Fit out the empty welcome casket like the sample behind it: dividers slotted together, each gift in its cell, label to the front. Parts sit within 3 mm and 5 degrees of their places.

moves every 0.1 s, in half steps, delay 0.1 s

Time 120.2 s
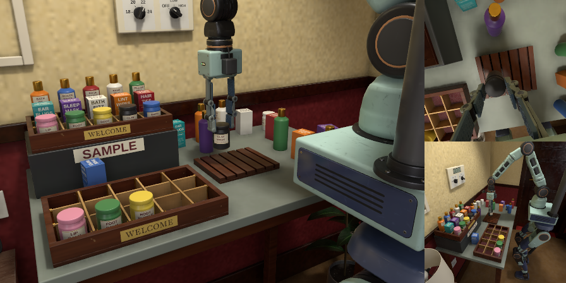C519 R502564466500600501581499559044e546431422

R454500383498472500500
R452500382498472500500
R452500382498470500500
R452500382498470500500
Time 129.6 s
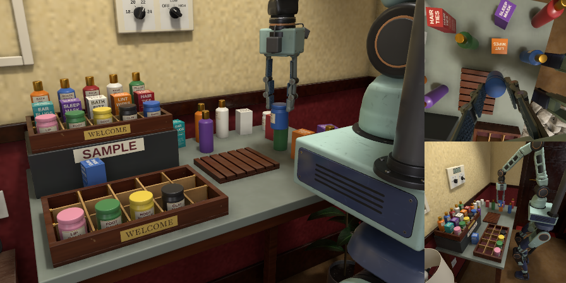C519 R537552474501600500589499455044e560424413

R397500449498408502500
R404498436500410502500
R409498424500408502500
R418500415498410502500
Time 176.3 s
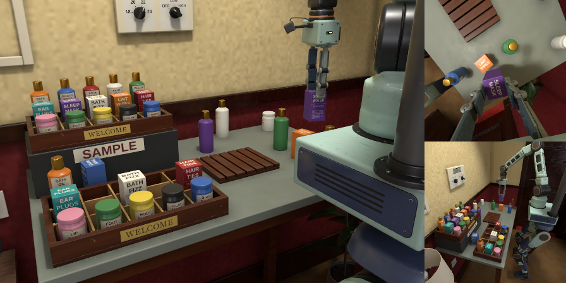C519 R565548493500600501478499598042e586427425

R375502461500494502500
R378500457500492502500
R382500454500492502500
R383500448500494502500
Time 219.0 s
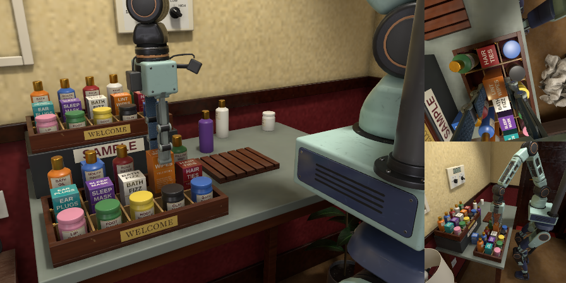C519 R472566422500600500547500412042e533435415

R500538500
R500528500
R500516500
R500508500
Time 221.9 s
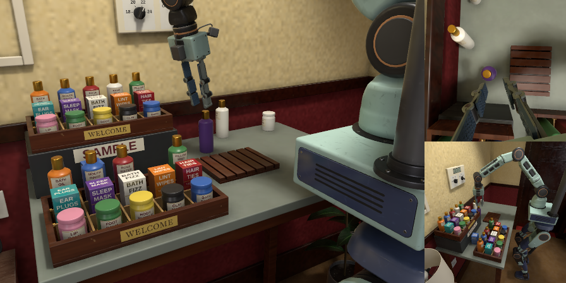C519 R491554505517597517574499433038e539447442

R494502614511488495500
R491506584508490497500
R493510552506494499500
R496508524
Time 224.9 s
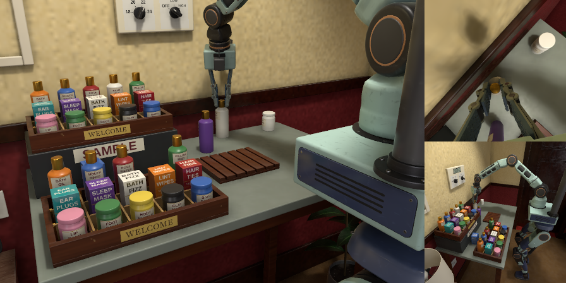C519 R507565540502596529600500492022e553457459

R500452498
R498416496500498500500
R495390487502494500500
R486376462500484500500
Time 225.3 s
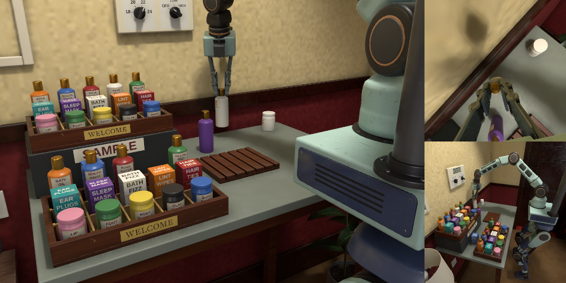C519 R507548539502595530600500494022e556449454

R477380433500470500500e532436443
R461394406500456500500e537434433
R455418389500446498500
R450452380498442498500
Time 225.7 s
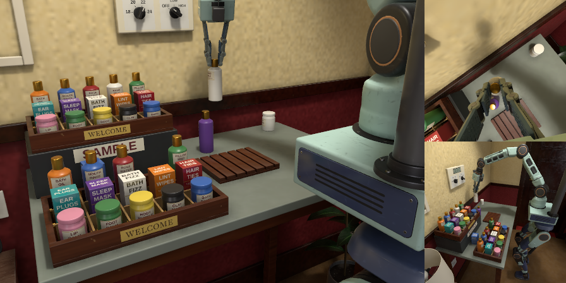C519 R499525520493595530597500525022e563435439

R448482378498442500500
R448498380498442500500
R448500378498442500500
R450500378498442500500
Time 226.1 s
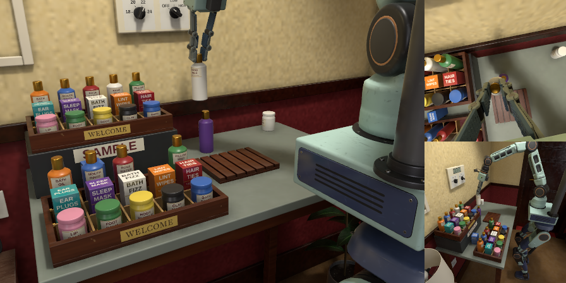C519 R488523494481595524577499564022e567428427

R452500379498442500500
R452500377498442500500e510490479
R452500379498442500500
R454500381498444500500
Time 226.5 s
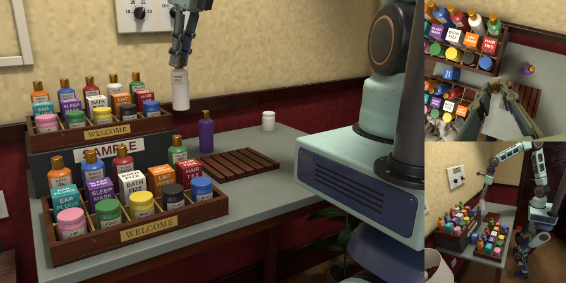C519 R478523467473595514542499591022e569425420

R454502379498444500500
R456512383498446500500
R458528397498450500500
R468556422498462500500
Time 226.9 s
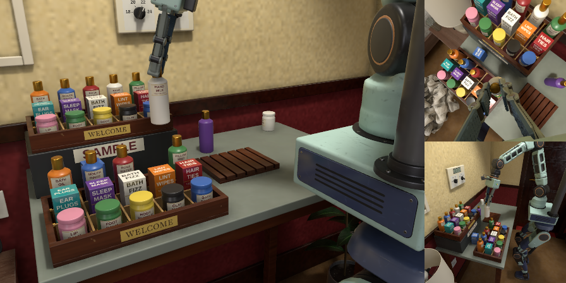C519 R468526441471596501503499600022e567425421

R481582454498478500500
R492596479498490502500
R499592494
R502570500500500500500
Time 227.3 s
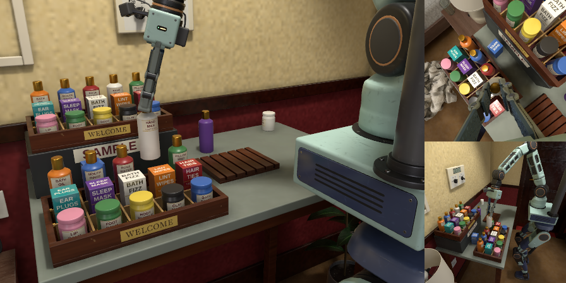C519 R465546435470595497492500600022e559431430

R502544502
R500518502
hold
hold
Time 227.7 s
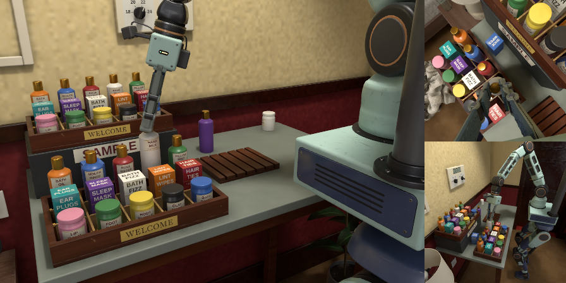C519 R465552435471596497492500600022e556432432

hold
hold
R502514500
R504532500500498500500
R502542500
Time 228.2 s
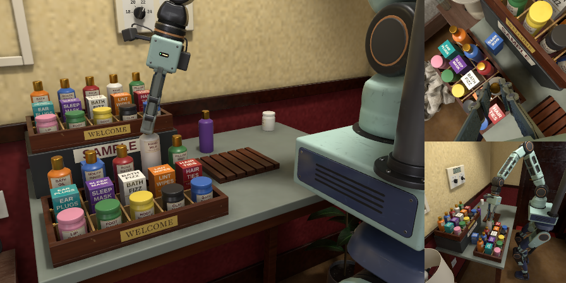C519 R466555435471596497491500600022e554433433

R502542500e480516516
R500534498e483514512
R500522500e487508507
R502510500e494504501
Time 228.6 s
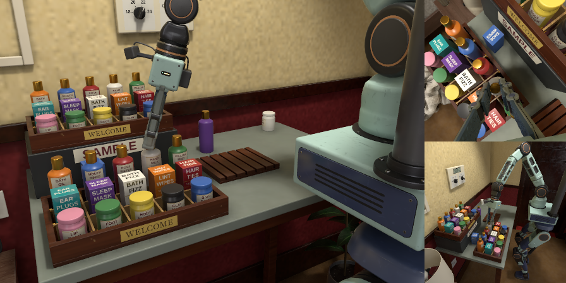C519 R466563435471596497491500600022e550436436

R500504500500500500510e498502500
R500502500500500500505
hold
hold
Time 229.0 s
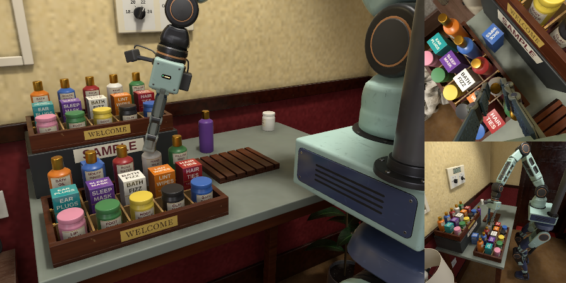C519 R466563435471596497491500600027e550437436

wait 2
R500490500
R500476500
R500454500
R500436498500502500500
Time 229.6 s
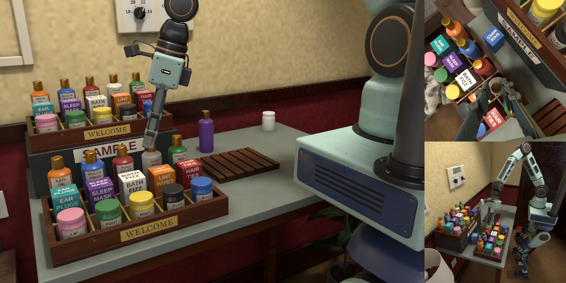C519 R466558435471596497491500600027e553434434

R493420485500512498500
R484416464501526492540
R475430431499548486540e477472427
R475450407496570481540e457484431
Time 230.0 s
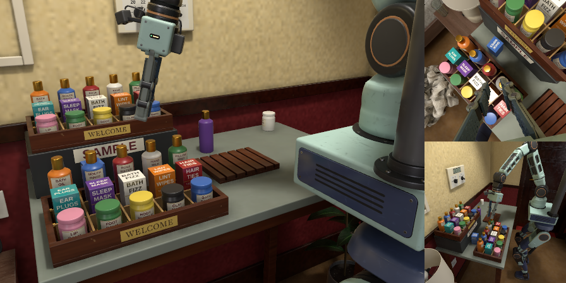C519 R463541427476597503512500599032e554428421

R489472394494582481538e450496443
R507488390490586481500
R529496394488586483500
R542500404485578486500
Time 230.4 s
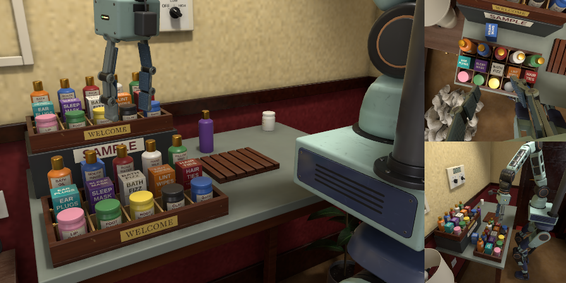C519 R464537403494600506569500572070e546427410

R539500430487558491500
R530500459490538495500
R514502481494516497500
R505502494498504498500
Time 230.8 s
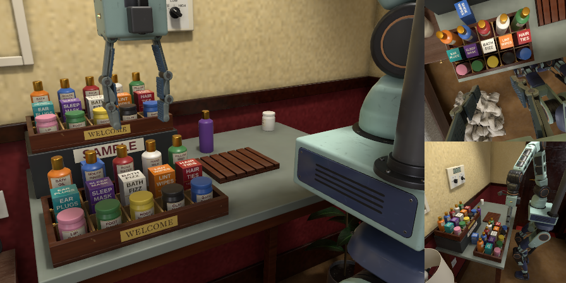C519 R471537393500600500588500548070e547426406

hold
hold
hold
hold
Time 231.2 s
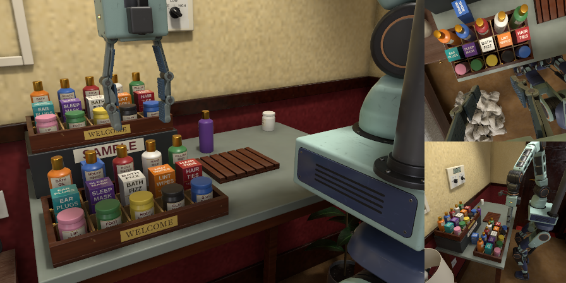C519 R470537393500600500588500548070e547426406

hold
hold
hold
hold
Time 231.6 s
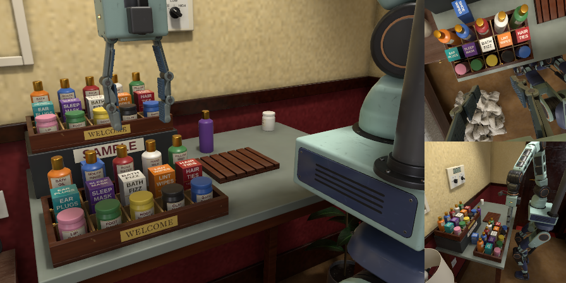C519 R470537393500600500588500548070e546426406

hold
hold
hold
hold
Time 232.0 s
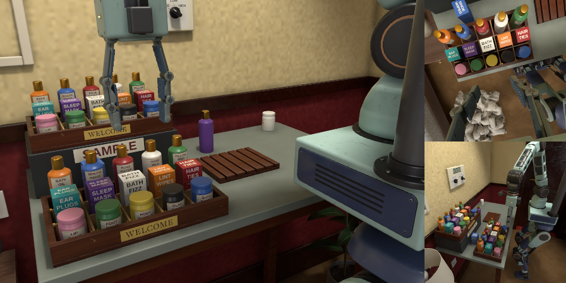C519 R470537393500600500588500548070e546426406

done
